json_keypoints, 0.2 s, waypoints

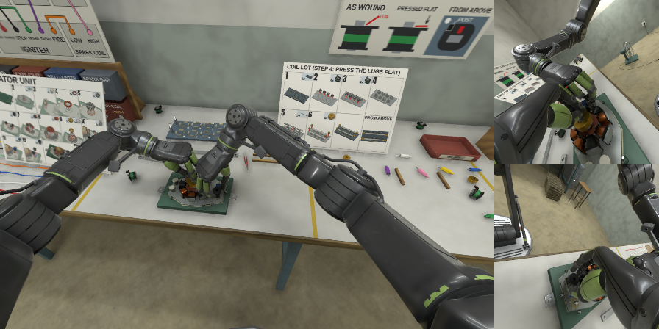R 502 42 864, 1 2 -100, -53 85 1, 24, tips 15 26 124, 24 64 126, 6 65 125, -10 40 66, -21 39 60. L 541 105 882, -10 -42 -90, 19 88 -43, 0, tips 16 -48 122, 25 -51 126, 6 -47 123, -10 -43 56, -22 -42 51. Base. Head -6 46. Camera 104 -7 1374, 69 -7 -72, -10 -100 0
{"right": {"points": [501.3, 40.6, 983.8, 513.7, 24.0, 863.6, 490.3, 61.0, 864.0], "thumb": [15.1, 26.1, 124.3], "index": [24.1, 64.2, 125.5], "middle": [6.0, 65.4, 125.0], "ring": [-9.8, 40.0, 66.2], "little": [-20.7, 39.1, 59.7]}, "left": {"points": [553.1, 155.6, 990.3, 543.3, 114.2, 877.6, 539.5, 96.6, 886.2], "thumb": [16.3, -47.9, 122.0], "index": [25.4, -51.1, 126.0], "middle": [5.8, -47.5, 123.3], "ring": [-9.9, -42.8, 56.2], "little": [-22.0, -42.1, 51.0]}, "base": [0.0, 0.0, 0.000], "head": [-0.099, 0.799]}

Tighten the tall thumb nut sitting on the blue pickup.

{"right": {"points": [502.0, 41.7, 982.9, 513.1, 25.4, 862.8, 491.3, 60.2, 863.0], "thumb": [15.2, 24.6, 124.2], "index": [24.1, 58.2, 125.5], "middle": [6.0, 61.4, 125.0], "ring": [-9.9, 40.0, 65.5], "little": [-20.7, 39.2, 60.1]}, "left": {"points": [552.5, 154.4, 987.7, 542.8, 113.5, 874.8, 538.9, 95.8, 883.3], "thumb": [16.3, -54.5, 119.2], "index": [21.4, -42.1, 122.0], "middle": [5.5, -45.2, 122.0], "ring": [-10.2, -43.3, 56.5], "little": [-21.7, -42.2, 50.9]}, "head": [-0.099, 0.801]}
